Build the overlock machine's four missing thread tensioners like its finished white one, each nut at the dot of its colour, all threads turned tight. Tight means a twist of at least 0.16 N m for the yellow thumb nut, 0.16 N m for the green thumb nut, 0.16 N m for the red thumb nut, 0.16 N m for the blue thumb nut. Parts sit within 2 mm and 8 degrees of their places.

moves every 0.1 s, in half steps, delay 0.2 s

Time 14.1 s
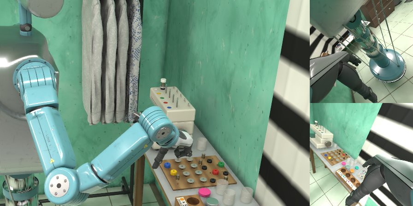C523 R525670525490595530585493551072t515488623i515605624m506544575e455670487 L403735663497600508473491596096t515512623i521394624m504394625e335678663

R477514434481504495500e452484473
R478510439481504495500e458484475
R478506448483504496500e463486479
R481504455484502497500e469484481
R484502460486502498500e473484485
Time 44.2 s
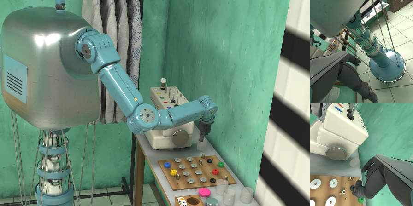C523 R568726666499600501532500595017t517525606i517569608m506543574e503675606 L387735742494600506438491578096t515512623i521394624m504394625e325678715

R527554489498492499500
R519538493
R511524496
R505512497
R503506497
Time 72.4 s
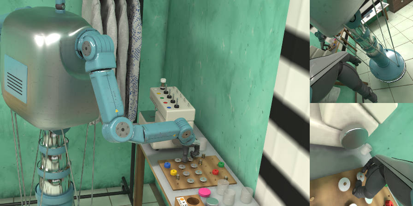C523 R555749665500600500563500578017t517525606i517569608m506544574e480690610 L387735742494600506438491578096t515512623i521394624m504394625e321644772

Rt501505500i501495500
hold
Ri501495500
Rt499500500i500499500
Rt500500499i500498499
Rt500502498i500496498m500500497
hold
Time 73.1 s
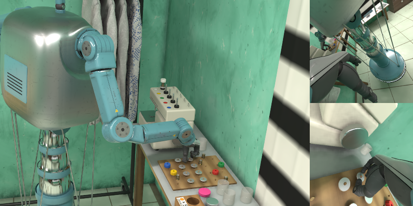C523 R555749665500600500563500578012t518528607i518565608m506544574e480690610 L387735742494600506438491578096t515512623i521394624m504394625e321644772

Rt500502499m500500497
Rt500503499i501495499m500500497
Rt500504498i501494498m500500497
R500488500m500500497
R500470500t500505498m500500497
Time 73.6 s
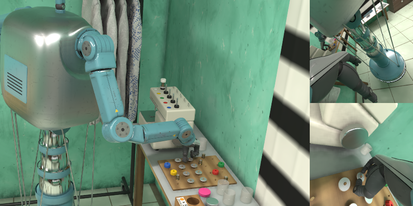C523 R555749665500600500563500578012t517528606i518565608m507544570e480690610 L387735742494600506438491578096t515512623i521394624m504394625e321644772

R499444502
R496424505i501493497m500500497
R492408509
R487400515e509494492
R485396518m500501498
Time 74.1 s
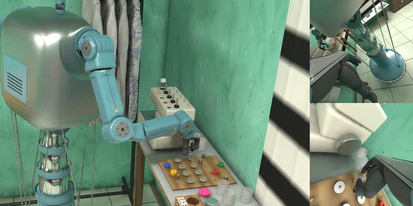C523 R554739665501600500563500578011t517528607i518565608m507544566e480689607 L387735742494600506438491578096t515512623i521394624m504394625e321644772

R485394521
R482394521
R482396521
R481400526
R479402534
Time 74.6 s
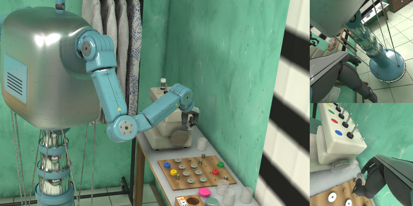C523 R550711670501600500563499577012t517528607i518564608m507545563e485686606 L387735742494600506438491578096t515512623i521394624m504394625e321644772

R475416552e553488542
R471436572e551494561
R470462582e540498568
R471486581
R476504569
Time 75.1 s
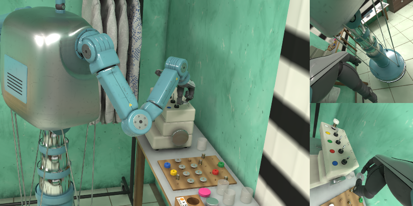C523 R544688681501600500563500577012t517528607i518564608m507545563e498683614 L387735742494600506438491578096t515512623i521394624m504394625e321644772

R483516551
R490520531
R496518515
R499512504
R500506500
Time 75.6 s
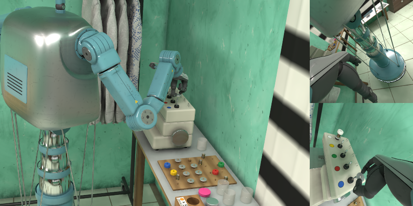C523 R539689697500600500563500577012t517528607i518564608m507545563e500684626 L387735742494600506438491578096t515512623i521394624m504394625e321644772

R500504500
hold
hold
hold
hold
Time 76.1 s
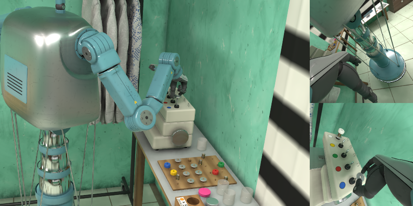C523 R539691698500600500563500578012t517528607i518564608m507545563e499685625 L387735742494600506438491578096t515512623i521394624m504394625e321644772

R499502502
R499506502
R499508502
R500508500
R500508500
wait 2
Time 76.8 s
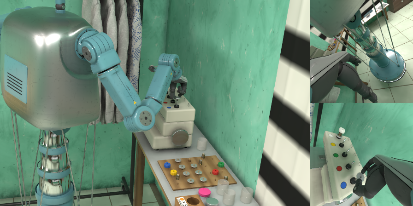C523 R538692698500600500563500578012t517528607i518564608m507545563e499685625 L387735742494600506438491578096t515512623i521394624m504394625e321644772

hold
R500514500
R500528500
R498534499
R500530500
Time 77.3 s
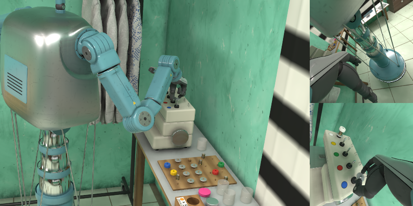C523 R538695698500600500563500578012t517528607i518564608m507545563e498686624 L387735742494600506438491578096t515512623i521394624m504394625e321644772

R500524500
R500514500
hold
R500502500
hold
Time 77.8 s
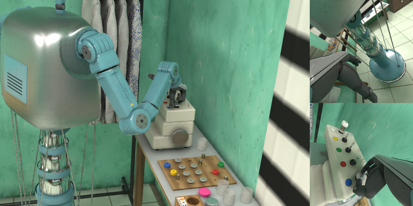C523 R538701698500600500563500578012t517528607i518564608m507545563e495687622 L387735742494600506438491578096t515512623i521394624m504394625e321644772

hold
Rt500503499i501497499
Rt500501500i500499500
Rt500499500i500501500
Rt500498500i500502500
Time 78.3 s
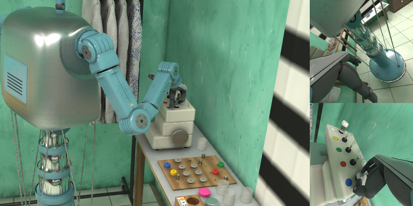C523 R538701698500600500563500578012t517528607i518565608m507545563e495687622 L387735742494600506438491578096t515512623i521394624m504394625e321644772

Rt500497500i500503500
Rt500496500i500503500
Ri499503500
hold
hold
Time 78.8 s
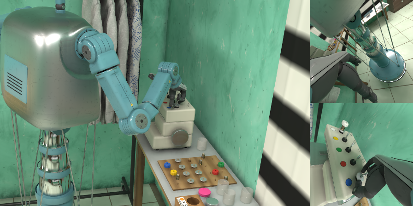C523 R538701698500600500563500578017t517524607i518568608m507545563e495687622 L387735742494600506438491578096t515512623i521394624m504394625e321644772

hold
R500488500
R500462500
R503438490i500501500m500500501
R511430465m500499505
R522444437m500500506
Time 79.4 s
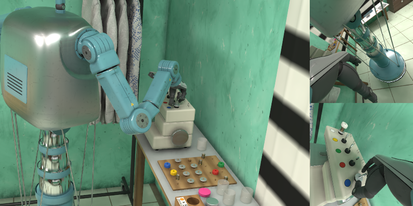C523 R538698698500600500563500578019t517523607i517569608m507545563e496686623 L387735742494600506438491578096t515512623i521394624m504394625e321644772

R529474412t500501500m500500506e497486445
R533510402m500500506e473496433
R534538403m500499505e457502430
R532560412e449504439
R530576424m500500502e445506454
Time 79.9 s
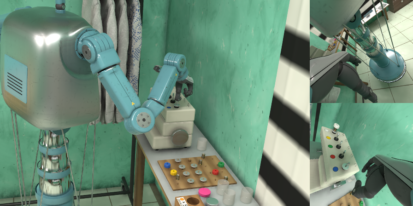C523 R544688681500600500563499578019t517524607i517570608m507544570e498682613 L387735742494600506438491578096t515512623i521394624m504394625e321644772

R527586434
R524590437
R526592438
R525592440
R525592440
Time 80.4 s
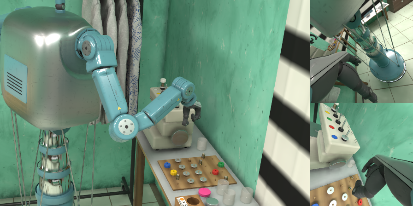C523 R552707661500600501563500578018t517524607i517570608m507544574e484684601 L387735742494600506438491578096t515512623i521394624m504394625e321644772

R525592440
R525586443
R523578448e499504507
R518564457
R513550469
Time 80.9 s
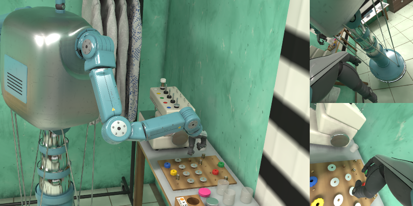C523 R558729646500600500563500578018t517524607i517570608m507544574e479684598 L387735742494600506438491578096t515512623i521394624m504394625e321644772

R509534476
R507522485
R504512493
R503506497
hold
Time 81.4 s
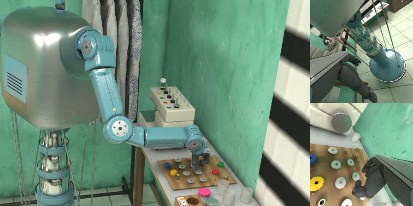C523 R562743637500600500563500578018t517524607i517570608m507544574e481685600 L387735742494600506438491578096t515512623i521394624m504394625e321644772

hold
hold
R498506509
R497512519
R497518516
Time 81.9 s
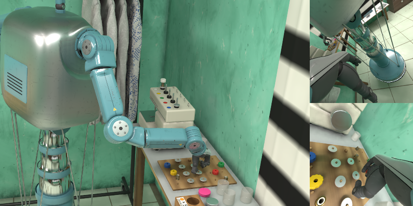C523 R562744637500600500563500578018t517524607i517570608m507544574e481685600 L387735742494600506438491578096t515512623i521394624m504394625e321644772

R500520506
R500518500
R500512500
hold
R500502500
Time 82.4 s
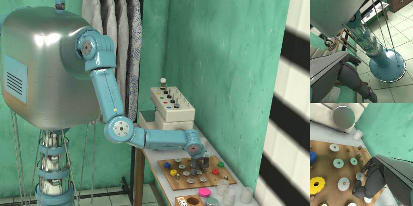C523 R562749639500600500563500578018t517524607i517570608m507544574e481686603 L387735742494600506438491578096t515512623i521394624m504394625e321644772

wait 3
Rt500505500i501495500
hold
Ri500495500
Ri500495500
Rt500499499i500498499
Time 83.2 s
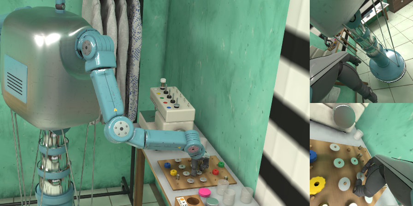C523 R562749639500600500563500578012t517528607i518566608m507544574e481686603 L387735742494600506438491578096t515512623i521394624m504394625e321644772

Rt500501498i501496498m500500497
hold
Rm500500497
Rt500504499i500495499m500500497
Ri501494498m500500497
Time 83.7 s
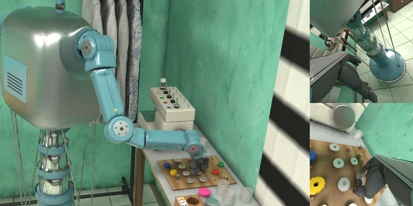C523 R562749639500600500563500578012t517528606i518564608m507544572e481686603 L387735742494600506438491578096t515512623i521394624m504394625e321644772

R500488500t501505498m500500497
R500470500t500506497i501494497m500500497
R498444506
R493426515t500506497m500500497
R486414530
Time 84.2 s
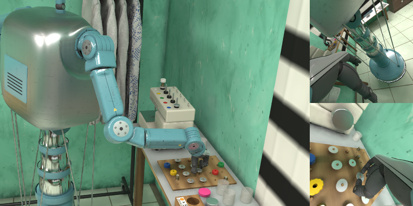C523 R562745639500600500563500578012t517528607i518564608m507544567e481686602 L387735742494600506438491578096t515512623i521394624m504394625e321644772

R480410546i501493497m500500497
R476410556e504500501
R474412559e511502509
R473414561
R474414562
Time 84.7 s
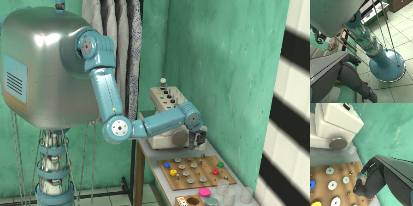C523 R557722649501600500563500577012t517528607i517564608m507544563e480684598 L387735742494600506438491578096t515512623i521394624m504394625e321644772

R474414562
R474414562
R472416565
R469422571
R470436579
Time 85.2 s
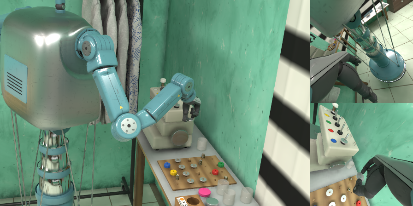C523 R550699666501600500563500577012t517528607i517564608m507544563e487683602 L387735742494600506438491578096t515512623i521394624m504394625e321644772

R468452591e548500567
R467472592e538504573
R469490586e523508569
R476504569
R483514551
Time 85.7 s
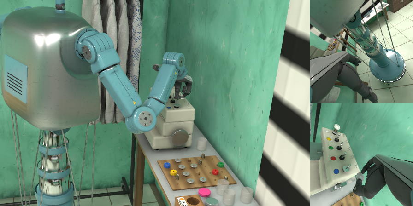C523 R542687688501600500563500577012t517528607i517564608m507544563e500682616 L387735742494600506438491578096t515512623i521394624m504394625e321644772

R490520531
R496518515
R499512504
R500506500
R500504500
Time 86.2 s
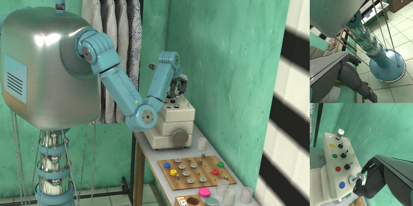C523 R538690697500600500563500578012t517528607i517564608m507544563e501684625 L387735742494600506438491578096t515512623i521394624m504394625e321644772

hold
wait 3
R502502501
R502506501
R499510502
R500510500
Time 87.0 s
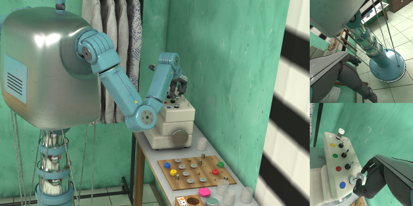C523 R538691698500600500563500578012t517528607i517564608m507544563e500684624 L387735742494600506438491578096t515512623i521394624m504394625e321644772

R500508500
hold
R500502500
hold
hold
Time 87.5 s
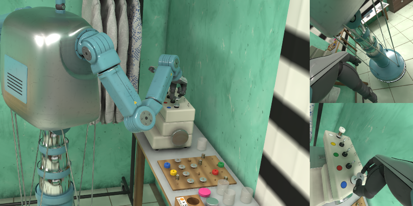C523 R538693698500600500563500578012t517528607i517564608m507544563e499685624 L387735742494600506438491578096t515512623i521394624m504394625e321644772

hold
R500512500
R500524500
R500532500
R500530500
R500520500
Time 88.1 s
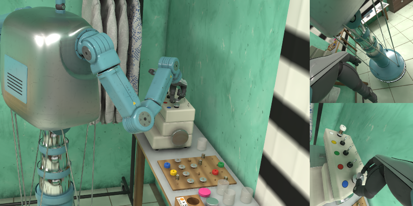C523 R538696698500600500563500578012t517528607i517564608m507544563e498685623 L387735742494600506438491578096t515512623i521394624m504394625e321644772

R498512499
hold
R500502500
hold
hold
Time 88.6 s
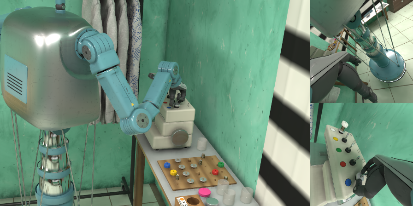C523 R538700698500600500563500578012t517528607i517565608m507544563e496686622 L387735742494600506438491578096t515512623i521394624m504394625e321644772

Rt500503498i500496498m500501500
Rt500501500i500499500m500501500
Rt500499500i500501500m500499500
Rt500498500i500502500m500499500
Rt500497501i500503500
Rt500497500i500503500
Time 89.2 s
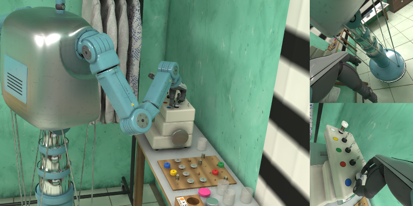C523 R538700698500600500563500578012t517528607i517565608m507544563e496686622 L387735742494600506438491578096t515512623i521394624m504394625e321644772

Rt499497500i499503500
Rt500498499
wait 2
R500490500
R500464500
R502442491i500501499m500500502
R511434468m500500506
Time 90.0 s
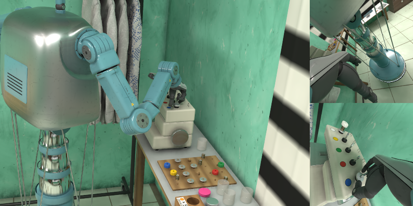C523 R538700698500600500563500578018t517523606i517569608m507544563e496686622 L387735742494600506438491578096t515512623i521394624m504394625e321644772

R519446440
R527474415t500501500m500500506
R528504401m500500506e473492430
R526528401
R522548406
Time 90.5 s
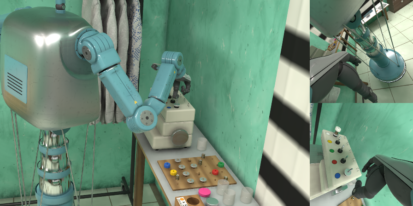C523 R542687686501600500563499578019t517523606i517570607m507544569e501682616 L387735742494600506438491578096t515512623i521394624m504394625e321644772

R518562413
R514572418
R510578422
R509578424
R509578427e449506480
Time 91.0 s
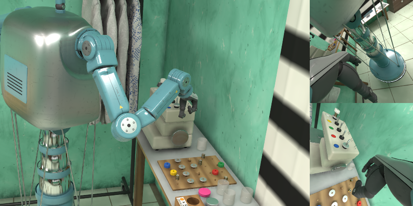C523 R547699662500600501563499578018t517524606i517570607m507543574e486682600 L387735742494600506438491578096t515512623i521394624m504394625e321644772

R511580425
R509580427
R509580424
R511580425
R510576430
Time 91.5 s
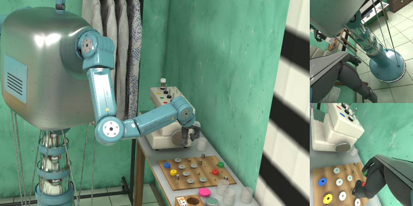C523 R550720643500600501563500578018t517524606i517570607m507543574e473683593 L387735742494600506438491578096t515512623i521394624m504394625e321644772

R507568436
R507556445
R506544458
R505532470
R503520481
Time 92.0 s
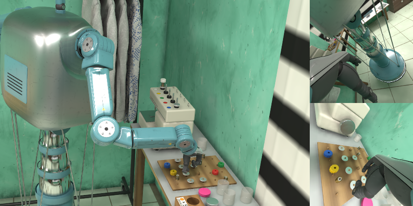C523 R552738626500600501563499578018t517524606i517570607m507543574e470682592 L387735742494600506438491578096t515512623i521394624m504394625e321644772

R502510488
R501504496
hold
R500502500
hold
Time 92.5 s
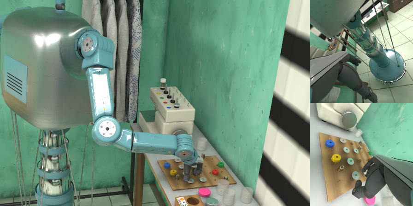C523 R553744620500600500563500578018t517524606i517570607m507543574e471682592 L387735742494600506438491578096t515512623i521394624m504394625e321644772

hold
hold
R498506512
R496512520
R497516516
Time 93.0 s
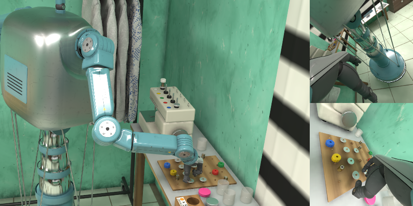C523 R553744620500600500563500578018t517524606i517570607m507543574e471682592 L387735742494600506438491578096t515512623i521394624m504394625e321644772

R499518504
R500518500
R500512500
R500506500
hold
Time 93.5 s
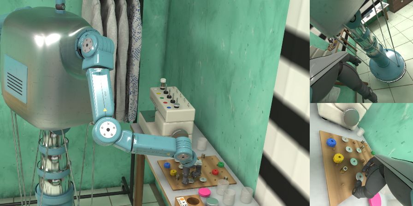C523 R553749623500600500563500578018t517524606i517570607m507543574e471684594 L387735742494600506438491578096t515512623i521394624m504394625e321644772

hold
Rt500502500i500498500
Rt500504500i500496501
Rt500504500i500496501
Rt500503500i500495500
Ri501495500
Rt500498500i500499500
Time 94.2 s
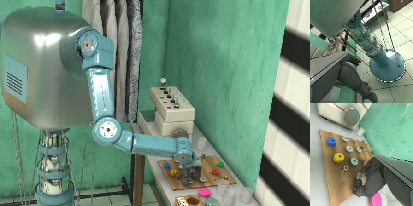C523 R553749623500600500563500578013t517527606i517567608m507543574e471684594 L387735742494600506438491578096t515512623i521394624m504394625e321644772

Rt500500499i500498499
Rt500502498i500498498m500500497
Rt500502499
Rt501503499i501496499m500500497
R500498500t501503499i501495498m500500497
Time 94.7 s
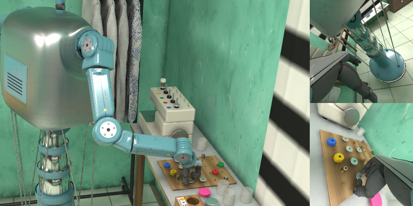C523 R553749623500600500563500578012t517527606i518565607m507544572e471684594 L387735742494600506438491578096t515512623i521394624m504394625e321644772

R500480500t500502499i501496499m500500497
R503458503m500500497
R518440513t499501499m500500497e511492493
R532432530
R523424551m500500499
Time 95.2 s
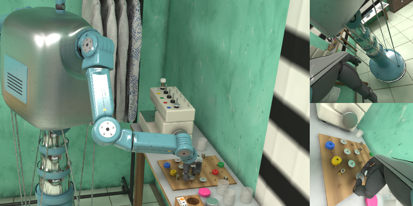C523 R553743623500600500563500578011t518528606i518565608m507544568e471683593 L387735742494600506438491578096t515512623i521394624m504394625e321644772

R501422567
R488420573
R482420577t500502499
R481422578m500501499
R481422578t500503498i500495498m500501498
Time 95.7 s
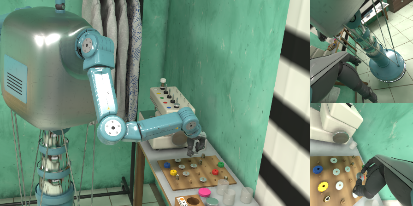C523 R555723638500600500563500578011t517528606i518564608m507544566e475682593 L387735742494600506438491578096t515512623i521394624m504394625e321644772

R480422577t500504498e534502521
R480422577i501494498m500500498e542502528
R480424577i501493497
R481426578
R479432584m500501499
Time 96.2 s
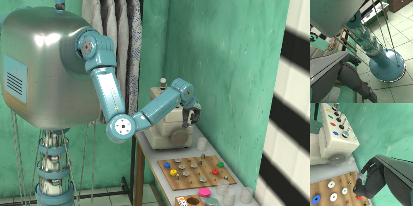C523 R550703659501600500563500577012t518528607i518565608m507545564e483682597 L387735742494600506438491578096t515512623i521394624m504394625e321644772

R477442590
R473456595
R470470600
R468484604e532508587
R468494604
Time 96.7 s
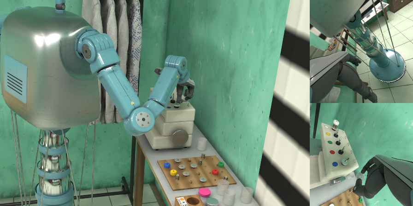C523 R544688679501600500563500577012t518528607i517564608m507545563e499680609 L387735742494600506438491578096t515512623i521394624m504394625e321644772

R471502596
R474506583
R480512561
R485516542i501494498
R493518523t499502498i501496498
